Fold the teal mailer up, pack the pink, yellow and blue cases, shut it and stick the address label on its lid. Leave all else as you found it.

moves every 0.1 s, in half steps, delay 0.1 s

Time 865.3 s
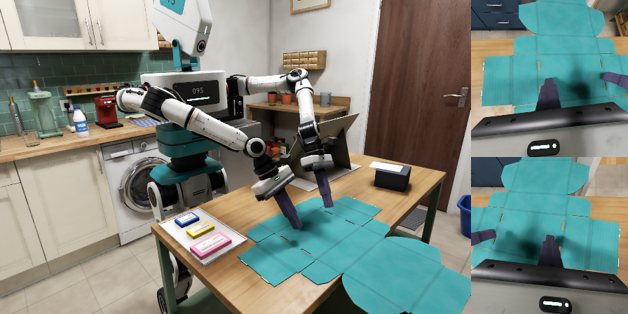C519 R539614422544586476426521436000e442523445 L572614450516587454426480436000e564517546

R446496498503502514540 L512502554533508517540e504514508
R446498498503502514540 L510500552533508517540e498510492
R444498496503502514540 L512500552533508517500
R444498500505500514527 L510500554535508517500
R446496498505500514500 L510498554535508517500
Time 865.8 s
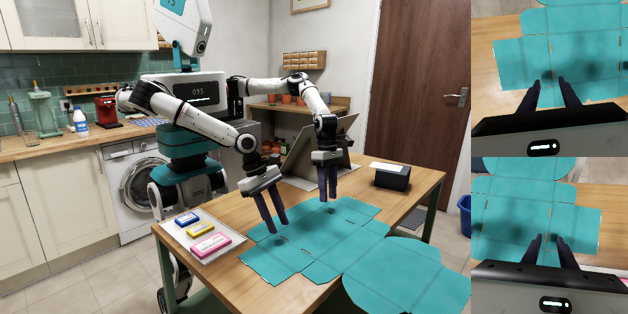C519 R524613421533592478423513438048e436518441 L575614464499598481424488437048e564521547

R446502500503502514500 L510502552533508515500
R450528504500502512500 L506524550524506511500
R458550506500502510500e490522492 L502548546516504505500
R476550507e498534494 L501550528510502500500
R494534504e506524500 L498536506
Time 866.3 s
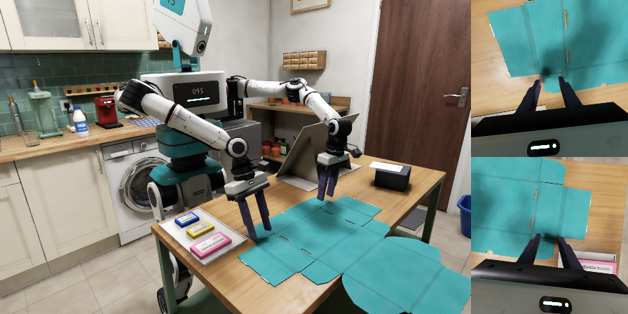C519 R511620422523595479421506439048e431517439 L577621477489599504421494439048e562526541

R506518506e508512504 L492518494
R510506510e508508504 L490506492
R512502512 L488504490
R512500510 L488500490
R512490508502498496500 L490490490496500504500
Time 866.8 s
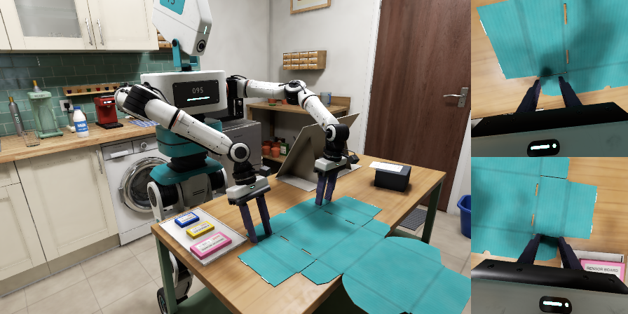C519 R512623424522595479421505439048e433521439 L575623476490599506421496439049e560528539

R512476508504498494500 L490478490494500508500
R514466509504500494500 L488468490
R515466513 L486466489
R517468515 L481468487
R517472513 L483474487
